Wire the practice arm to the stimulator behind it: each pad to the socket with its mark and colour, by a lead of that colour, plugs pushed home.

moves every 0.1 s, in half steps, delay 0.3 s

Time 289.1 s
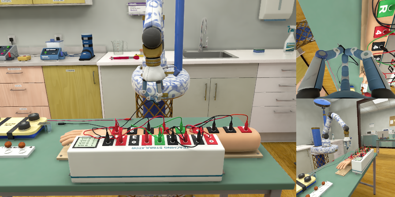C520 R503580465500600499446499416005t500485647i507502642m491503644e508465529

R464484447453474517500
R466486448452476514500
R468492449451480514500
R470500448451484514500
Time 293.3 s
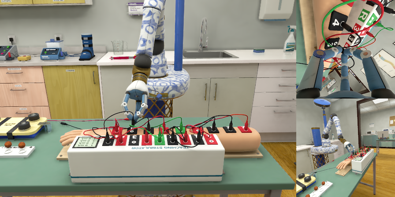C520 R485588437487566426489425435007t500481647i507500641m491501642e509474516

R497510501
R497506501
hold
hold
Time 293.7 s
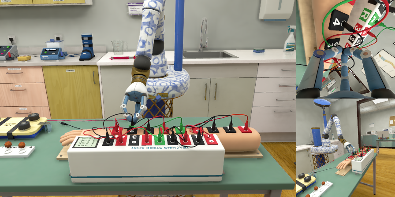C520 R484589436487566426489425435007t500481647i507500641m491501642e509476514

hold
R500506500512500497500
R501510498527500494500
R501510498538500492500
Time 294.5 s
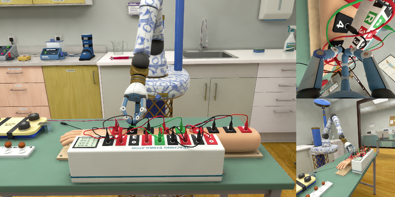C520 R484591436490580441486440421008t500481647i506502642m490504643e501474516

R500512500i490495494m514495492
R500512500503500499500
hold
hold
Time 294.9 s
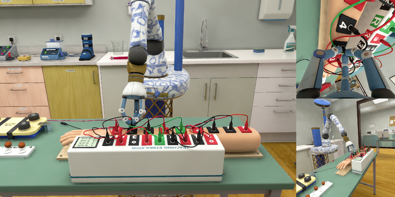C520 R484592436492589454485453413009t500481647i506503642m489504644e494474517

hold
R500508500t500499500i513508505m492506503
R501502498i515509506m491508504
R502500496i516510506m490508504
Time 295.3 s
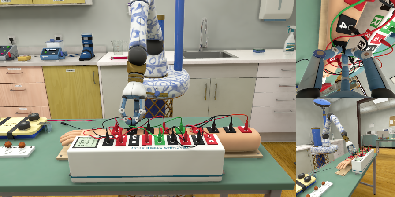C520 R484592436492589454485454413009t500481647i506503642m490504644e494474517

R501494498i506504502m495504502
R500494500i499500500m500499500
R500492500i497498499
R501482503
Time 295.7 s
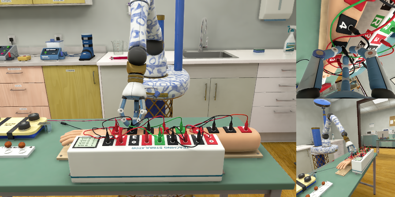C520 R484592436492589455485455412028t500480647i520512647m481512647e494475517

R499468506
R496450514503498499500
R489440521507492499500
R463450534518482499500
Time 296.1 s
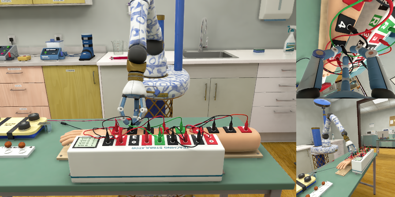C520 R484589437492589455485455412025t500480647i518510647m482510647e493472520

R439468546529470497500
R428488552536464498500
R426500551537462501500
R429510550536462502500
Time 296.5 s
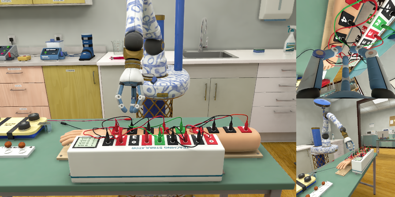C520 R479578443496593463493463407025t500480647i518510646m482510647e482469529

R427516549536462507500
R427520549535462509500
R429522548536462511500
R429526548535464515500
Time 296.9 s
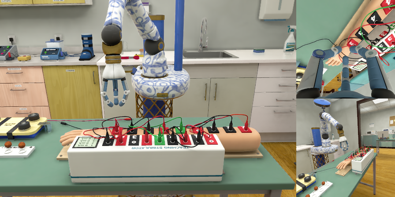C520 R463579455502599489520489403025t500480647i518510646m482510647e471474529

R429528548531464518500
R429530548531462520500
R429532550532462522500
R429536550529462523500
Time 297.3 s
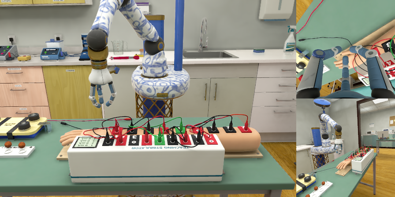C520 R448583466493599514545515412025t500480647i518510646m482510647e466480524

R429538550528462527500
R428542552525462528500e500520480
R426546551524462530500e497522481
R424552555521464531500
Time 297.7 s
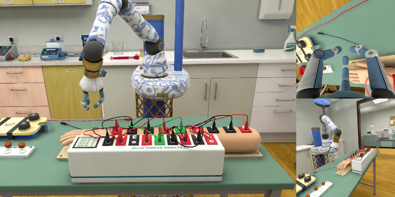C520 R432590477472591530563541434025t500480647i518510646m482510647e466484520

R428558552518464529500
R437560545513470525500
R450558535507480518500
R465554522504488511500
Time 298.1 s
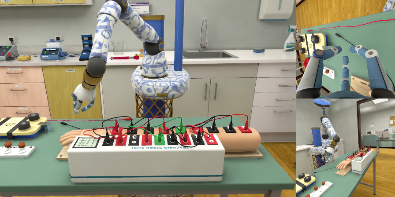C520 R414600488446577534566564460025t500480647i518510646m482510647e465490515

R477546512
R488534508
R493520506
R497510501
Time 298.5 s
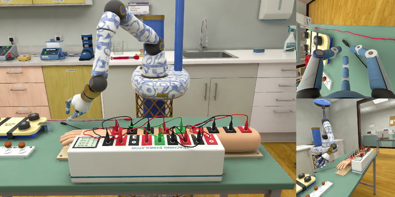C520 R404611494434568530563573473025t500480647i518510646m482510647e463498510

hold
R500500500
hold
R497500501
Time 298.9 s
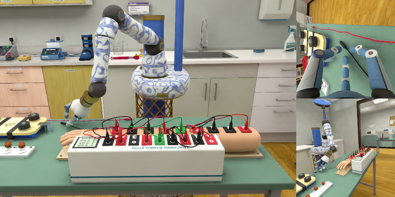C520 R403615495433568530563573473025t500480647i518510646m482510647e462500509

R488502503
R478504506500502500500
R475506509
R475506507500502500500
R485508504e485510504
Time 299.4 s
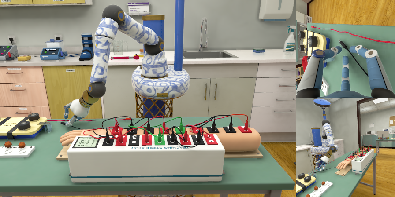C520 R401615496433568530563573473025t500480647i518510646m482510647e461501510

R495512502
R500512500
R501510498
R500508500
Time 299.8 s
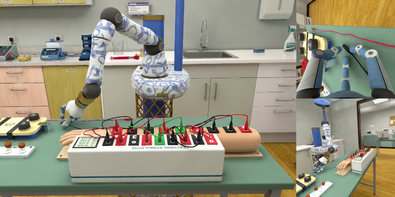C520 R397617497434568531562573472025t500480647i518510646m482510647e458503510

R499508502m500502500
R499508502i499502501
Ri499504501m500504501
Rm500505501
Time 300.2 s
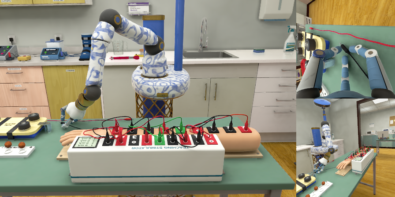C520 R397619497434568531562573472023t500480647i518508646m483507646e458505510

Ri500506502m500506502
Rt500505500i493499501m507499501
Ri487496494m513496494
Ri489497494m512497494
Ri492498496
Rm505499498
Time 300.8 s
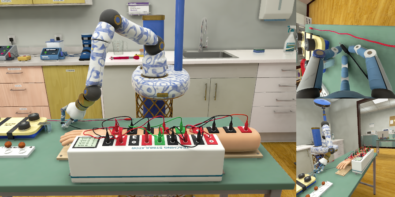C520 R397619497434568530562573472012t500484647i512505645m488504645e458505509

Ri493499498m506499498
Rm507499498
Ri492499497m508498497
hold
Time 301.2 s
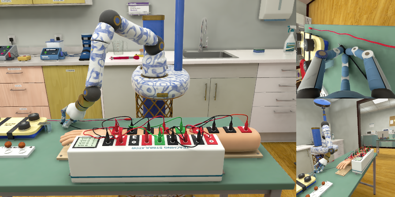C520 R397620497434568531562573472007t500485647i508503643m491504643e458505509

Rm508498496
hold
hold
R500484500
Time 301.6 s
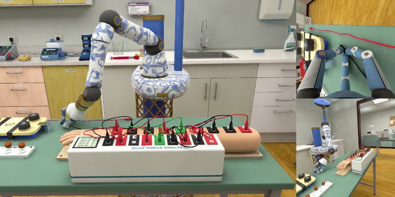C520 R397620497434568531562573472006t500485647i508503644m491503643e458505509

R501468498
R507448494498504499500
R517436490498508495500
R542426479494518489500
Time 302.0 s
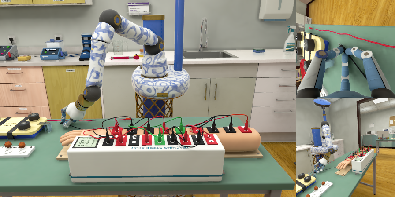C520 R397616497434568530562573472006t500485647i508503644m492503643e459502510

R563422466490528483500
R576426454487532479500
R581434452484534476500
R585438449482536475500e508474523
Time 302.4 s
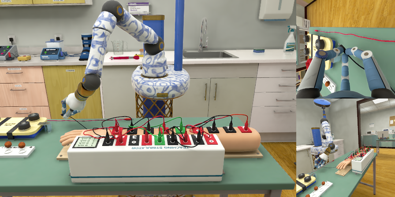C520 R404603494441573534563568463006t500485647i508503644m492503643e462491516

R584440447482538477500e505478519
R583442444479538478500
R584446440475536478500
R583448438472536479500
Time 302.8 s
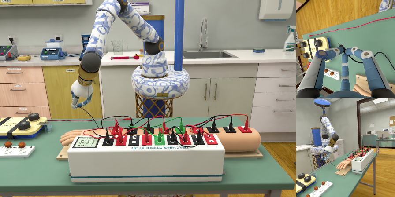C520 R424588482466587536560550437006t500485647i508503644m492503643e465484521

R582450435471536481500
R579454432469536482500
R579456427466536483500
R576458424463534484500
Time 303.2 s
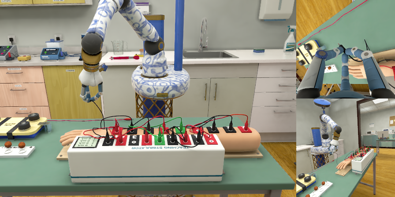C520 R441578470484595525548530418006t500485647i508503644m492503643e469479523

R575460421462534486500
R570466419459532489500
R567470416456530490500
R566476413455528494500
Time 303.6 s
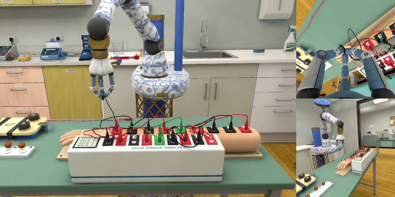C520 R458569454499600503527503404006t500485647i508503644m492503643e473475526

R559482412452526495500
R556490411451522497500
R552498409450520500500
R548510409449516502500
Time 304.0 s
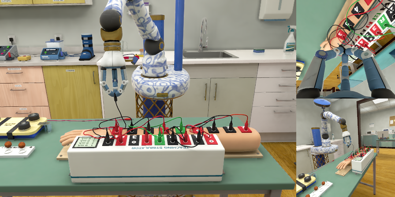C520 R474563433501594467504467406006t500485647i508503644m492503643e480471527

R546524413449514502500
R537540429455510503500
R527550448466504503500
R512550472480502502500
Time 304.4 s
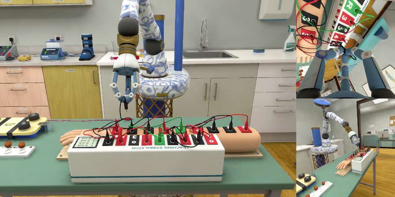C520 R483564415495580440494440420006t500485647i508503644m492503643e491472520

R502546490
R500536500
R500522500
R498512499
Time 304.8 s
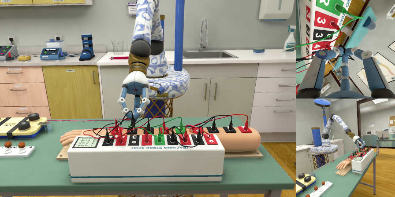C520 R487574405492566425492425434006t500485647i508503644m492503643e503479510

hold
hold
hold
Rt500496500i488495492m513495492
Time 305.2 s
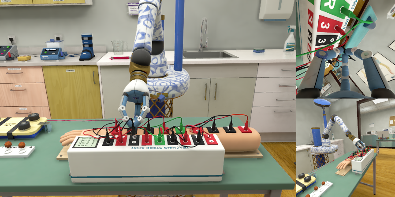C520 R487578405492566425492425435006t500485647i508503644m492503643e503480509

Rm513496492
Rm512497493
Ri488498494m511499494
Ri488499494
